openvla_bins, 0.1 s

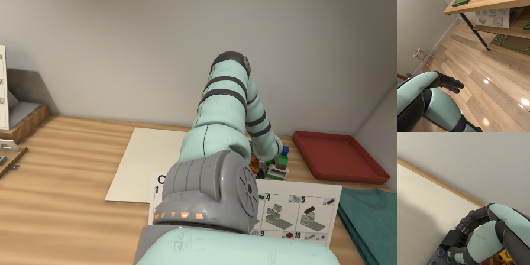R 167 95 808, -35 65 67, 24 -63 74, 27, tips 13 19 104, 21 59 105, 6 59 105. L -330 525 150, -2 79 62, 99 8 -7, 81, tips 13 10 103, 18 -89 104, 3 -89 105. Base. Head -84 38. Camera 1393, 11 -77 -62

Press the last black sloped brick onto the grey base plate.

128 128 128 128 128 128 92 128 127 128 128 129 128 128 129 128 128 128 128 128 128 128 255 128 128 128 128 128 128 128 128 128 128 128 128 128 128
